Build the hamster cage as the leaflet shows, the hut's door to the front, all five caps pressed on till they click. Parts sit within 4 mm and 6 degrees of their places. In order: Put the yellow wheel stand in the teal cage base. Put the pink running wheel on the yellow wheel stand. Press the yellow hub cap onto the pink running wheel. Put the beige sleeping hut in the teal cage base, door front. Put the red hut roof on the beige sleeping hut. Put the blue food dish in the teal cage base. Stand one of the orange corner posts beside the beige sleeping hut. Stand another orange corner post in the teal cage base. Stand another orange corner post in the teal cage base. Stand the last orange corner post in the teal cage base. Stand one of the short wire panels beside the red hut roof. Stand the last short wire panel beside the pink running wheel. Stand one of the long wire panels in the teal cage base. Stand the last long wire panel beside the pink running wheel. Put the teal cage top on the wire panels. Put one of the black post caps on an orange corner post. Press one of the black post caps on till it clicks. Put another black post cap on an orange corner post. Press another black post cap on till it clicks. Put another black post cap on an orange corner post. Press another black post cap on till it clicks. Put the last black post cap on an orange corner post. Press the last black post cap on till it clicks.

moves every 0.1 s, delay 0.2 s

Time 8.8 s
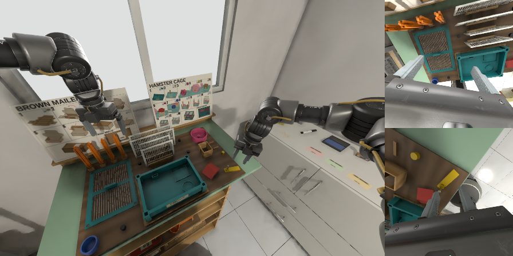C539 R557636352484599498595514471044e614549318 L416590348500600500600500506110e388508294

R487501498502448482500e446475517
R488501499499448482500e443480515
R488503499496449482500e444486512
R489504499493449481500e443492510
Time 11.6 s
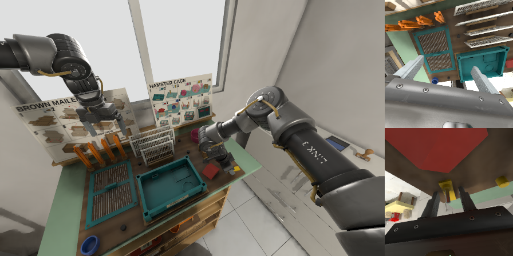C539 R552655352549587510480500598044e555550331 L416591348500600500600500506110e388508294

R500500500500500500460
R500500500500500500460
hold
R500500500500500500470
hold
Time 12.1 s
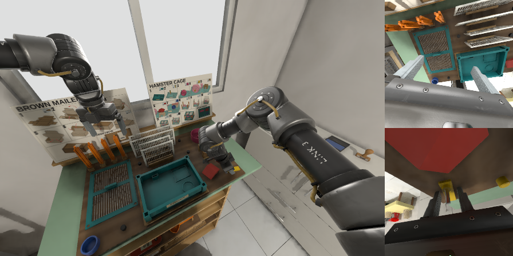C539 R552655352549587510480500598030e555550331 L416591348500600500600500506110e388508294

hold
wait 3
R499491499
R496481499
R485469497
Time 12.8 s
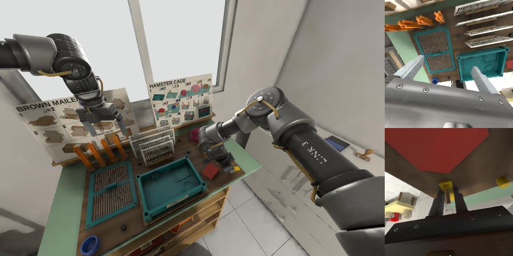C539 R552655352549587510480500598023e555550331 L416591348500600500600500506110e388508294

R472462495501501500500
R458460493503502502500e472466490
R451462492506504505500e468464487
R446466492510508509500e475466487
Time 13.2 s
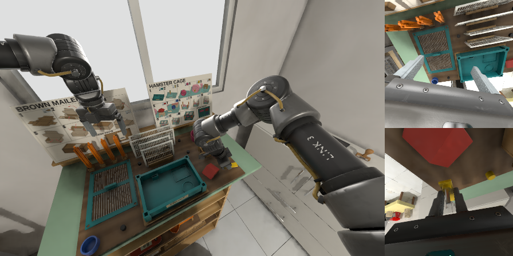C539 R545644351549587511480499598023e553543329 L416591348500600500600500506110e388508294

R446471493513512514500e487474490
R447477494517516520500
R449482495520520524500
R452488496521523529500
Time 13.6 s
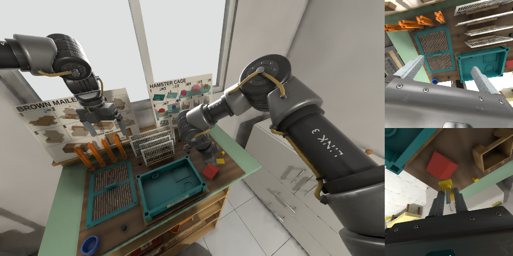C539 R525631348538591518493483598023e544530325 L417591348500600500600500506110e389508294

R453493497521526533500
R455496497520527537500
R456498498518528540500
R455500497515526541500
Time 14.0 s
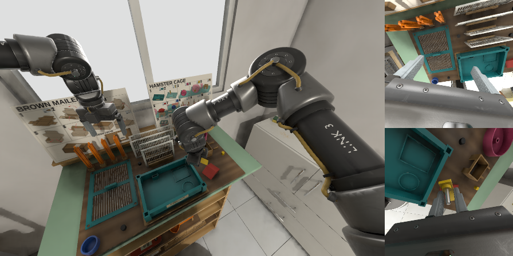C539 R506627346510593536534463586023e547527325 L416591348500600500600500506110e388508294

R453501496512523540500
R448504494509520537500
R444506493506516532500
R441511492504512526500
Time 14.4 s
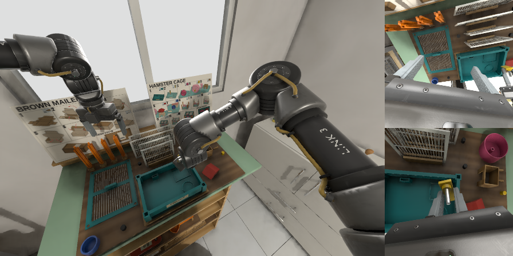C539 R488626345479581555576479561023e549534327 L416591348500600500600500506110e388508294

R441513491503509520500
R446514491502506513500
R454513492502503507500
R467511494501501503500
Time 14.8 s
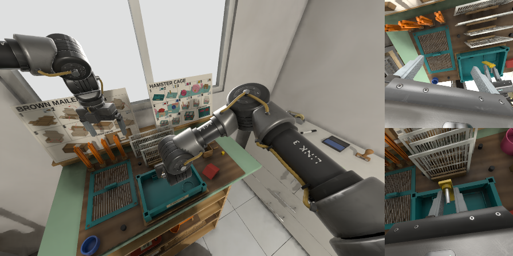C539 R466630341464569563588503548023e538546327 L416591348500600500600500506110e388508294

R479508496e486517495
R491504498
hold
hold
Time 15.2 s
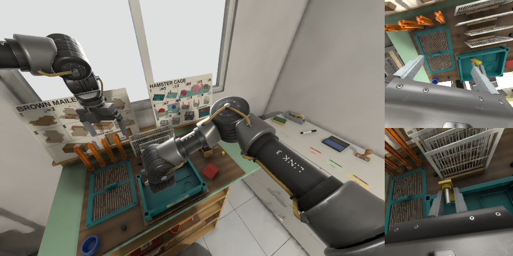C539 R454634339462567564589507546023e527554323 L416591348500600500600500506110e389508294

hold
hold
R500506500
R500511500e503515500
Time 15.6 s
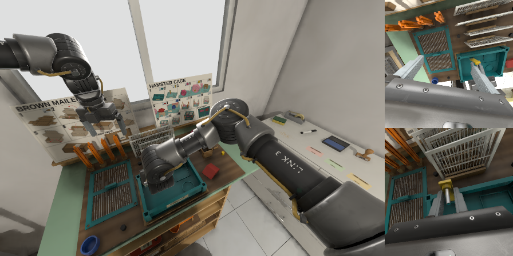C539 R454634339462567564589507546023e527555323 L416591348500600500600500506110e388508294

R500512500e505520501
R500507500e506517502
R501503502
R501502503
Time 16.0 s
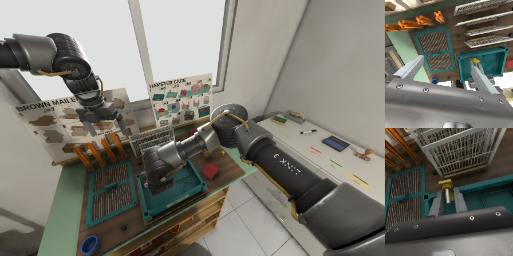C539 R454637339462567564589507546023e527559323 L416590348500600500600500506110e388508294

R502502504
R502502504500500500500
R502502501505500501500
R502501498510500501500e494514496
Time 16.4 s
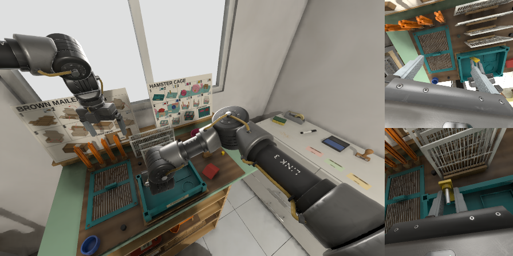C539 R454638340462567564588507546023e529562324 L416591348500600500600500506110e388508294

R501502495513500501500e493526494
R501503494513500501500e495533494
R501504494511500502500e497531493
R500505495508500502500e499526493
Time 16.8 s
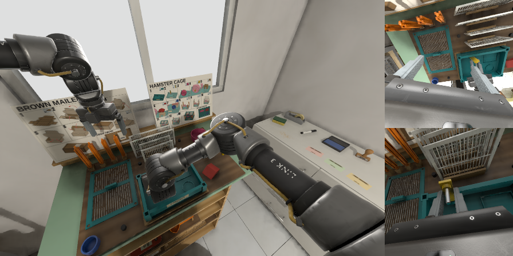C539 R454639340460558571588503547023e528567323 L416591348500600500600500506110e388508294

R500507496504500501500e501517496
R500510497502500500500e501511498
R500511498e502507499
R500510500e503505500
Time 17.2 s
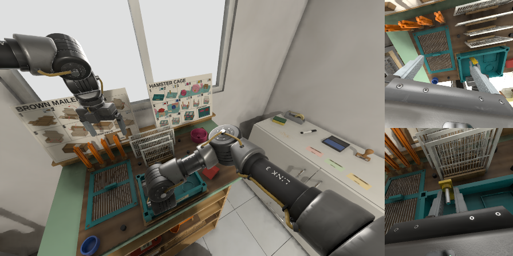C539 R454641338460550577588500547023e527577321 L416591348500600500600500506110e388508294

hold
hold
hold
R500501499500500500517
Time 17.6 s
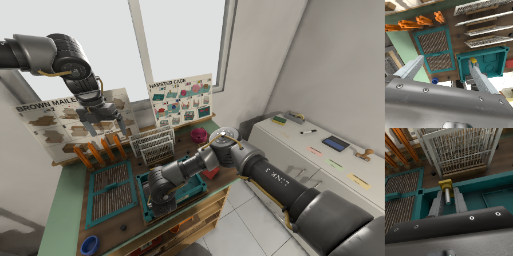C539 R454644338460550577588500547023e528579321 L416591348500600500600500506110e388508294

hold
hold
hold
hold
hold
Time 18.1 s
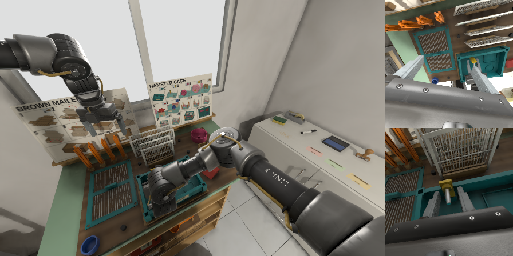C539 R454644337460549577588500547040e528579321 L416591348500600500600500506110e388508294

R503496493e509518499
R506491487499500500494e518540495
R507486486497502503500e524558489
R506481492494505508500e525564481
R507475501489511517500e529566475
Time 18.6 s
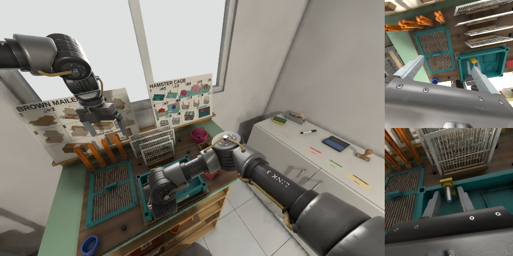C539 R455643335460550576588500547040e532585320 L416591348500600500600500506110e389508294

R511471510484517524500e533563471
R519476522480521528500e540544480
R527484530479522530500e545525491
R531491536479522530500e545511500
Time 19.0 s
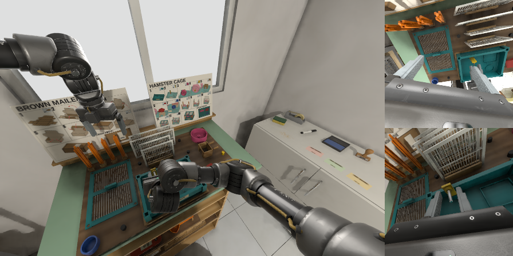C539 R458634335459553574591522534034e542610312 L416591348500600500600500506110e388508294

R532496539480522529500
R532498540480522527500
R532499539480522526500
R532500538479522525500e512516488
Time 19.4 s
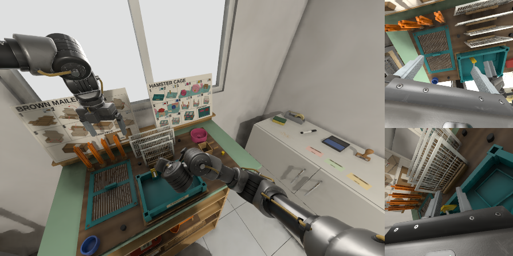C539 R468630347459559570580560496034e557618309 L416591348500600500600500506110e388508294

R532501538480522524500e507510491
R532501539480523524500e502506494
R532502539479524524500e498504496
R532502538479524523500
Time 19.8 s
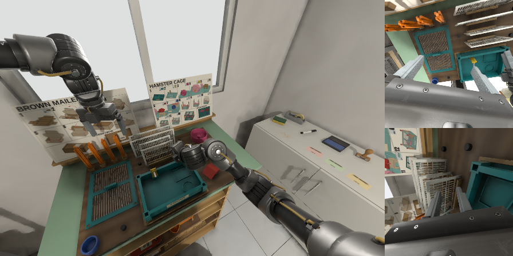C539 R480630363458564565550576458034e563623305 L416591348500600500600500506110e388508294

R531504537479524522500
R531506538479525522500
R532507538479526521500
R532508538479526521500
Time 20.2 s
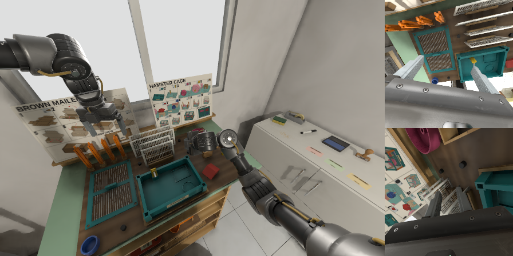C539 R492632378457568559508568427034e562623305 L416591348500600500600500506110e388508294

R531509538479527520500
R530512537479527519500
R530513536480527518500
R528513532482524516500
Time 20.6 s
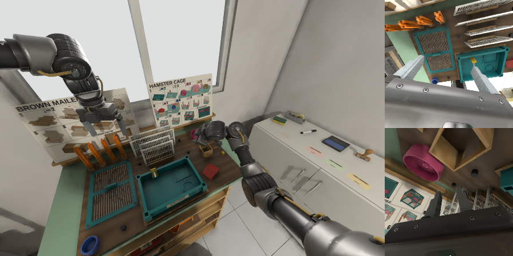C539 R504635392457573553465541416034e561619308 L416591348500600500600500506110e388508294

R524511527485521514500
R517507520489515509500
R511505513493510505500
R505502506497505502500
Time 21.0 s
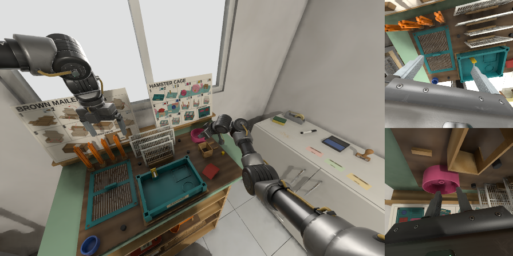C539 R515640405456576548433508426034e562612314 L416591348500600500600500506110e388508294

R502501502
R501499500
hold
hold
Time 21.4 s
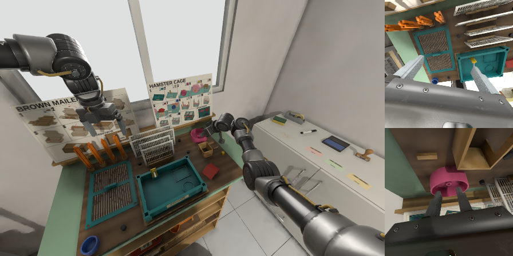C539 R517641408457577547426500432034e562610315 L416591348500600500600500506110e388508294

R497505504
R494511507
R489518512
R486523514
